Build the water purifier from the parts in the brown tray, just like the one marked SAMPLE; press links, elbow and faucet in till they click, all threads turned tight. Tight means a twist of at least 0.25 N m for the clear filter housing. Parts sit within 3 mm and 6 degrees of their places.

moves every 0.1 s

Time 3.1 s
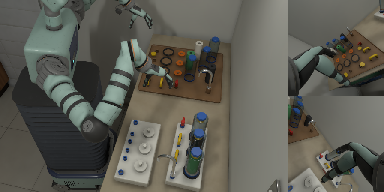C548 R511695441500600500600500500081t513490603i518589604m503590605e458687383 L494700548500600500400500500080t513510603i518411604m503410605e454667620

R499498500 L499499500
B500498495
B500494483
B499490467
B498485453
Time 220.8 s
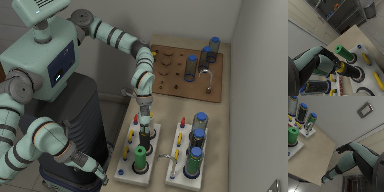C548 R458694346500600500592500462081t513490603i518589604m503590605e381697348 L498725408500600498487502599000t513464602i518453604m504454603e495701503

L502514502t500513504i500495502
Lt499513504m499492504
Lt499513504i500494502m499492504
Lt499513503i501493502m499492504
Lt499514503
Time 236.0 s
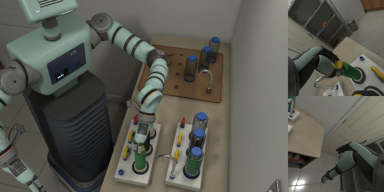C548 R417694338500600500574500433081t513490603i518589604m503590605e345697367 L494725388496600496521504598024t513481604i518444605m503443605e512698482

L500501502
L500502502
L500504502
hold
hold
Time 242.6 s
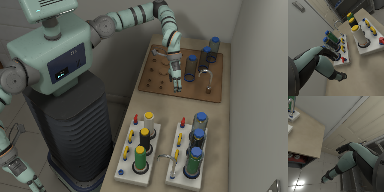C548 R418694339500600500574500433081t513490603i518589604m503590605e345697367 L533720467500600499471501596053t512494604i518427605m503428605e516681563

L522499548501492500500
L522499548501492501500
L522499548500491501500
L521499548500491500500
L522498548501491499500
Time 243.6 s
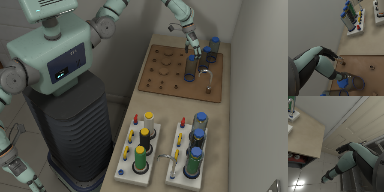C548 R418694339500600500574500433081t513490603i518589604m503590605e345697367 L558721520499600499442500581053t512494604i518427605m503428605e491647576

L510513525501496500500e502510506
L504515511501498500500
L501508504
hold
hold
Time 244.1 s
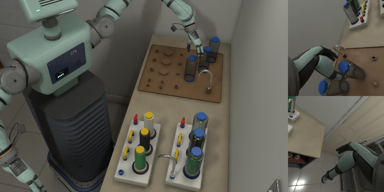C548 R418694339500600500574500433081t513490603i518589604m503590605e345697367 L561726527499600500439500579053t512494604i518427605m503428605e491650578

hold
hold
L499499499
hold
L499499499
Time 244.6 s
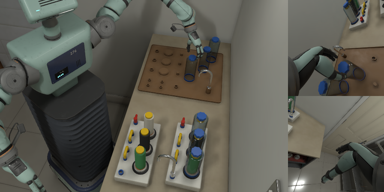C548 R418694339500600500574500433081t513490603i518589604m503590605e345697367 L561726526499600500439499579053t512494604i518427605m503428605e492650578

hold
hold
L498504501500500499500
L497510502
L497512502
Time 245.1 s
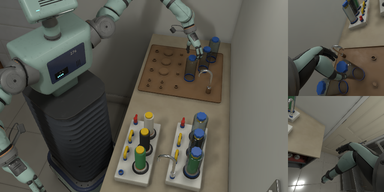C548 R418694339500600500574500433081t513490603i518589604m503590605e345697367 L561729526500600500439500579053t512494604i518427605m503428605e492651578

L498511501
L499506501
hold
hold
Lt500497500i500504500m500503500
Lt500494500i500506500m500505500
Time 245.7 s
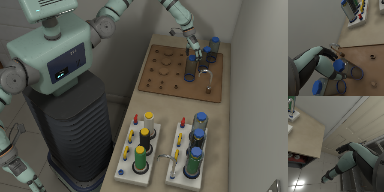C548 R418694339500600500574500433081t513490603i518589604m503590605e345697367 L560732526500600500439500579052t513494604i518428605m503428605e493652578

Lm500505500
Lt500495500i500505500m500505500
Lt500496500i500505500m500505500
Lt500496500i500505500m500505500
Lt500496500i500504500m500505500
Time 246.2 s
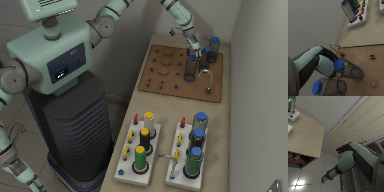C548 R418694339500600500574500433081t513490603i518589604m503590605e345697367 L560732526500600500439500579036t513486605i518437605m503437605e493652578

Lt500499500i500505500m500505500
Lt500496500i500502500m500501500
L499499501t501488498i500506499m500502499
Lt502479495i500510497m500504498
Lt501479495i499511497m500506498
Lt501482496m500507498
Lt501487498i499510499m501507499e500504502
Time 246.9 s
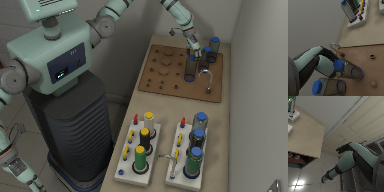C548 R418694339500600500574500433081t513490603i518589604m503590605e345697367 L560732526500600500439500579033t513484604i518439605m503437605e493652578

Le500507504
Lt501486497e500508505
Li500509498m500505499e500508505
hold
L499491500e498504504
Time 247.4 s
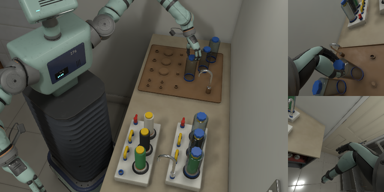C548 R418694339500600500574500433081t513490603i518589604m503590605e345697367 L560732526500600500439500579033t513485604i518440606m503438605e492655580

L497481498
L491471491500502500500
L483464482500504500500t501484497m501506498
L478461476500504500500t501482496i499510497
L475461474500504500500t501480496i499512497m500507498
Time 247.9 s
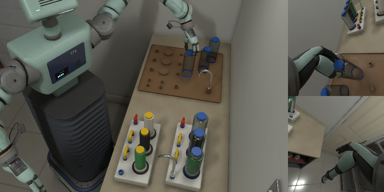C548 R418694339500600500574500433081t513490603i518589604m503590605e345697367 L556719521500600500442500581033t513485604i518439605m503438605e487652582

L474461473499505500500t501479495m500508498
L475461472499505501500
L475462472500505501500
L474462472500505500500
L473464471499506500500
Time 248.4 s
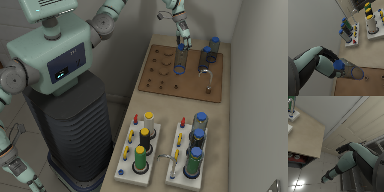C548 R418694338500600500574500433081t513490603i518589604m503590605e345697367 L541696504501600501449500586032t513484604i518440605m503438605e485650582

L471467470499506501500
L469476467500506501500
L467487463500507501500
L470494460499507500500
L474497457499507500500
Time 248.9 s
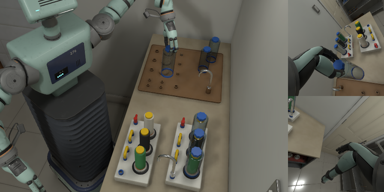C548 R417694338500600500574500433081t513490603i518589604m503590605e345697367 L524686484500600501460499592032t513484604i518440605m503438605e498654576

L476499454499507501500
L478499452499507501500e548530448
L480498452499507500500
L480498452500507500500
L480499452500507500500
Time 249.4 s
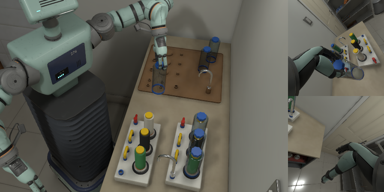C548 R418694338500600500574500433081t513490603i518589604m503590605e345697367 L513686458500600501473499596032t513484604i518440605m503438605e521668548

L481499451499507500500
L483499452499507500500
L485499454499507500500
L488502464499505500500
L491506476499503500500
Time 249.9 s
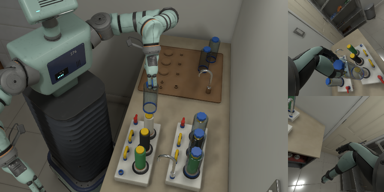C548 R418695338500600500574500433081t513490603i518589604m503590605e345697367 L504686432500600502485498599032t513484604i518440605m503438606e525670519

L495505489499502501500
L499501498
hold
hold
hold
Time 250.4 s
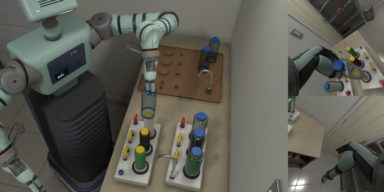C548 R417694338500600500574500433081t513490603i518589604m503590605e345697367 L503688429499600501486499599032t513484604i518440605m503438606e525671516

hold
hold
L500498503
hold
hold
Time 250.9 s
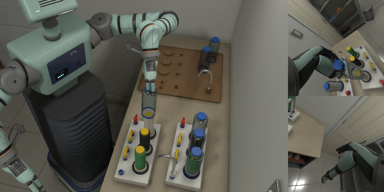C548 R417694338500600500574500433081t513490603i518589604m503590605e345697367 L503688429499600501486499599032t513484604i518440605m503438606e525671516

hold
hold
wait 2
L500499502500500499500
L499500502499500498500
L499501502
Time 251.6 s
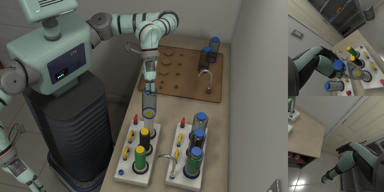C548 R417694338500600500574500433081t513490603i518589604m503590605e345697367 L503689429501600500486500599032t513484604i518440605m503438606e525672516

L500501501
L500505501
L499511502
L499521502
L500529502
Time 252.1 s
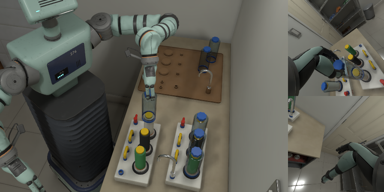C548 R417694338500600500574500433081t513490603i518589604m503590605e345697367 L503695429501600500486500599032t513484604i518440605m503438606e526675517

L500534502
L500536501e501527502
L500536501e500528502
L500535501e499526503
L499529502
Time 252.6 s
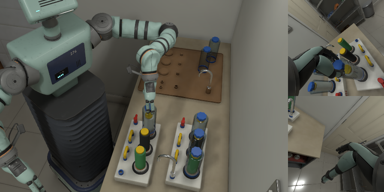C548 R418694338500600500574500433081t513490603i518589604m503590605e345697367 L503717429501600500486500599032t513484604i518440605m503438606e526689519

L499520502
L500510502500504500500
L500502501500509500500
L500499502500513500500
L500499502500515500500
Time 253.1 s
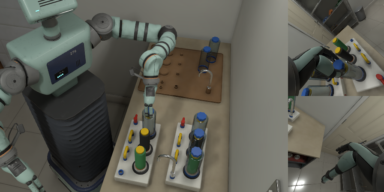C548 R417694338500600500574500433081t513490603i518589604m503590605e345697367 L503721429501600500498500600032t513484604i518439605m503438606e526694521

L500500502500516500500
L500499502500516500500
L500499501500516500500
L500500501500515500500
L500500502500513500500
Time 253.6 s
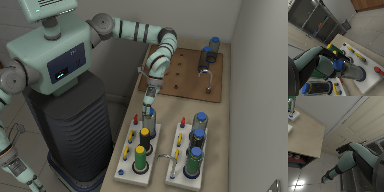C548 R417694338500600500574500433081t513490603i518589604m503590605e345697367 L503721430501600500530500595032t514484604i518439605m503438605e525696520

L500499501500511500500
L500499501
L500499501500502500500
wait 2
L500500501t499485497i499510498m501506498
Lt500495499i500503499m500502499
Lt500501500i500499500m500499500
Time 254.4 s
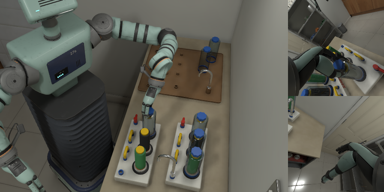C548 R417694338500600500574500433081t513490603i518589604m503590605e345697367 L503721429501600500538500593034t514486604i518439605m503438605e525697520

Lt500501500i500499500m500499500
Lt500501500i500498500m500498500
Lt500502500i500498500m500497500
Lt500505500i500494500m500494500
Lt499505500i500493500m500493500
Lt499502500i500495500m500493500
Li500499500m500496500
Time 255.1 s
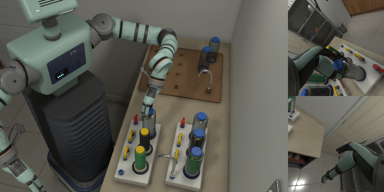C548 R418694338500600500574500433081t513490603i518589604m503590605e345697367 L503721429501600500538500593048t513491605i518431605m503430605e525697520

L500498502m500501500
L501496502
L499495503
L489496510
L481498518
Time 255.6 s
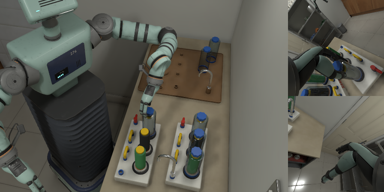C548 R418694338500600500574500433081t513490603i518589604m503590605e345697367 L500720432501600500538500593046t513490605i518431605m503431605e525696521

L489499523
L502499525501500501500
L512499520
L518499514m500504500e499503514
L524499506m499506500
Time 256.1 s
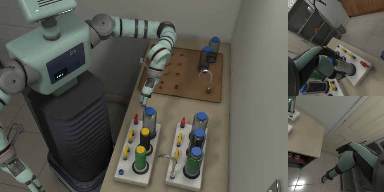C548 R417694338500600500574500433081t513490603i518589604m503590605e345697367 L502720441500600500538500592048t513490605i518431605m506427606e525695531

L527501499500499500500m498506499
L526502491m496504500
L522502485
L512501480i499495500m498497501
L501500480i499493500m500497500
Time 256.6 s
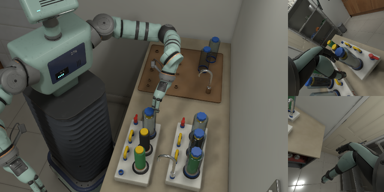C548 R418694338500600500574501433081t513490603i518589604m503590605e345697367 L513721436500600500538500593041t513490605i517438605m502434605e525696527

L491499484i499490501
L483499488i500489501
L477499495i501490500
L474499502
L476499510
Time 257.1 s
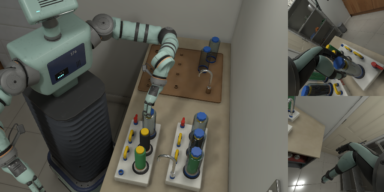C548 R417694338500600500574500433081t513490603i518589604m503590605e345697367 L504721432501600500537500593050t513490605i517426605m502429605e526696522

L481499516i502503500m501501500
L489499520i501505501
L498499521m502507500
L508499518i500503500m501509499
L516500514m500510499
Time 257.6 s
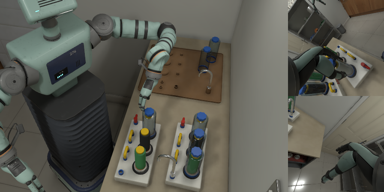C548 R417694338500600500574500433081t513490603i518589604m503590605e345697367 L501721441500600500538500592048t513490605i518431605m506428606e525696530

L522500507m499510499
L526500499m498507499
L525501491m498501500
L520501485m498498500
L512500482m498497501
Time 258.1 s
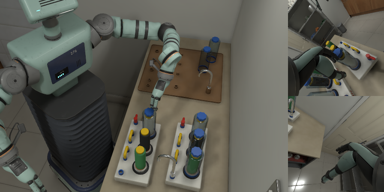C548 R418694339500600500574500433081t513490603i518589604m503590605e345697367 L512721438500600500538500592040t513490605i518438605m504436604e525696530

L503500481i499492501m499495501
L492499483i499490501
L484499487i500488501
L477499494i501489500
L474499501i501493500
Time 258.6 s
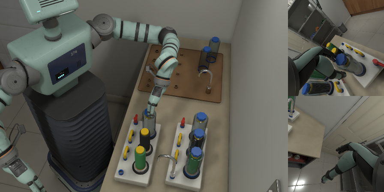C548 R418695338500600500574500433081t513490603i518589604m503590605e345697367 L507722431500600500537500593048t513490605i516426605m503432605e526696522

L475499509i502498500
L480499516i502503500
L489499520i501505500e499503513
L497500521i500505500m501506499
L507500519m501508499
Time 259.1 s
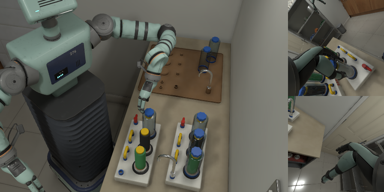C548 R417694338500600500574500433081t513490603i518589604m503590605e345697367 L499722439500600500538500593050t513490605i518430605m504426606e525697528

L515499514i500502500m500510499
L522499507m499510499
L526500500m497508499
L526501492m497502499
L521501486m498498500
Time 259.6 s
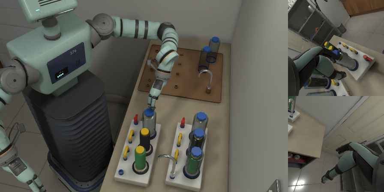C548 R418694339500600500574500433081t513490603i518589604m503590605e345697367 L511722440500600500538500592040t513490605i518437605m504437604e525696531

L512500482i499495500m499496501
L504500480i499492500m500495501
L493499483i500489501
L484499486i501488501
L477499492i501486501
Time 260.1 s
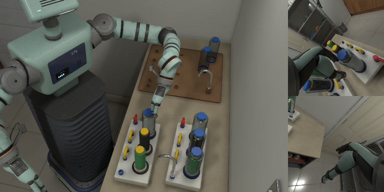C548 R418694339500600500574500433081t513490603i518589604m503590605e345697367 L511722432500600500537500593041t513490605i516440605m503432605e525697523

L473499497i502482501
L480498499i502485500
L492498501i503496499
Li501505500
Li500508500
